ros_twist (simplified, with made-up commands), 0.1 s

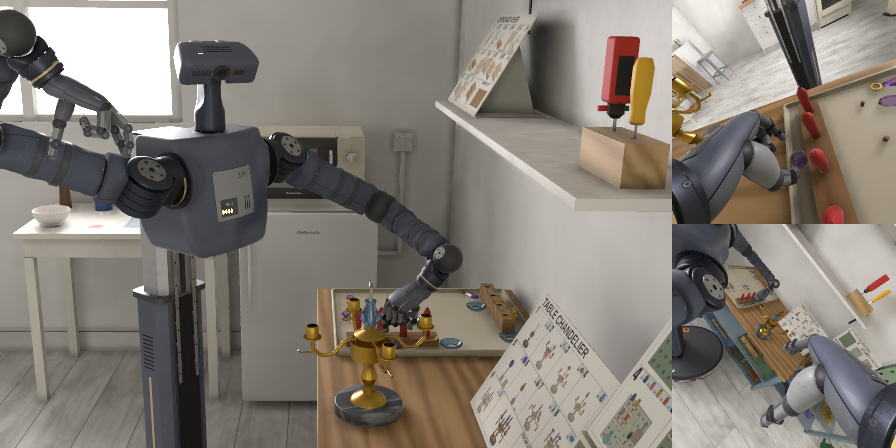R 220 -460 607, 0 0 -100, 50 87 0, 96, tips 15 -12 123, 24 106 124, 6 107 125, -10 40 66, -21 39 60. L 394 299 76, -15 12 -98, 61 79 0, 30, tips 15 -15 124, 15 -78 126, 6 -43 74, -10 -40 66, -21 -39 60. Base. Camera 1294 -1252 829, -56 79 -26, 81 58 1

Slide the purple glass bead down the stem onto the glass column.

right_twist: {linear: {x: 0.000, y: 0.000, z: 0.000}, angular: {x: 0.00, y: 0.00, z: 0.00}}
right_gripper: {position: 0.096}
right_thumb: {thumb_x: 0.000, thumb_y: 0.000, thumb_z: 0.000}
right_index: {index_x: 0.000, index_y: 0.000, index_z: 0.000}
right_middle: {middle_x: 0.000, middle_y: 0.000, middle_z: 0.000}
right_ring: {ring_x: 0.000, ring_y: 0.000, ring_z: 0.000}
right_little: {little_x: 0.000, little_y: 0.000, little_z: 0.000}
left_twist: {linear: {x: -0.006, y: 0.011, z: -0.046}, angular: {x: 0.00, y: 0.02, z: -0.03}}
left_gripper: {position: 0.030}
left_thumb: {thumb_x: 0.000, thumb_y: 0.000, thumb_z: 0.000}
left_index: {index_x: 0.000, index_y: 0.000, index_z: 0.000}
left_middle: {middle_x: 0.000, middle_y: 0.000, middle_z: 0.000}
left_ring: {ring_x: 0.000, ring_y: 0.000, ring_z: 0.000}
left_little: {little_x: 0.000, little_y: 0.000, little_z: 0.000}
cmd_vel: {linear: {x: 0.000, y: 0.000}, angular: {z: 0.00}}
